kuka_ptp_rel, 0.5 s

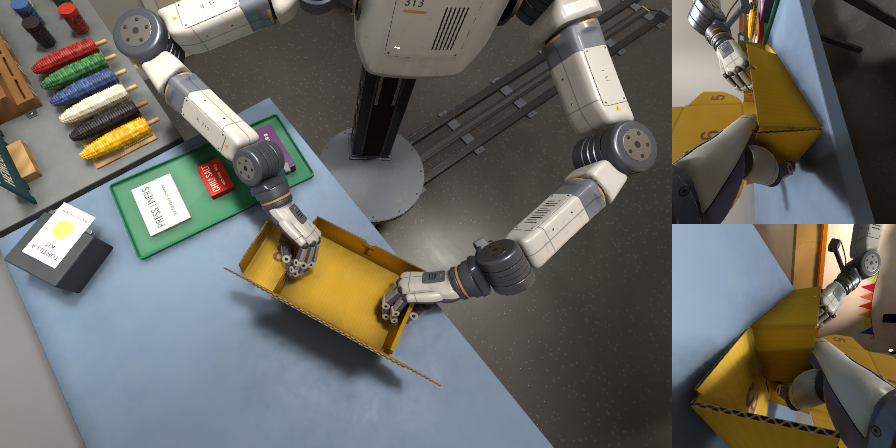R joints 49 72 -64 121 41 -31 -22, 558 -266 833, 70 -22 -68, 32 95 3, 0, tips 16 37 124, 22 51 125, 4 51 124, -13 48 123, -27 49 109. L joints 74 21 -82 74 102 -42 -88, 653 -49 825, 57 -26 -78, 40 92 -1, 11, tips 15 -34 125, 21 -62 125, 4 -60 125, -13 -67 121, -27 -60 109. Torso joints 587. Base. Camera 735 -216 1537, -36 5 -93, 1 100 5

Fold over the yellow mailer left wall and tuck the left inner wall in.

R: PTP_REL {A1 -1.86, A2 -0.17, A3 0.04, A4 -0.57, A5 -3.54, A6 2.33, A7 0.30}
R: SET_thumb({thumb_x -0.9, thumb_y 0.8, thumb_z -0.2})
R: SET_index({index_x -0.7, index_y -2.7, index_z -1.1})
R: SET_middle({middle_x 0.0, middle_y -2.3, middle_z -0.8})
R: SET_ring({ring_x 0.6, ring_y -2.2, ring_z -1.4})
L: PTP_REL {A1 -0.02, A2 -0.11, A3 0.03, A4 -0.21, A5 0.08, A6 -0.06, A7 -0.13}
L: GRIP(10.6)
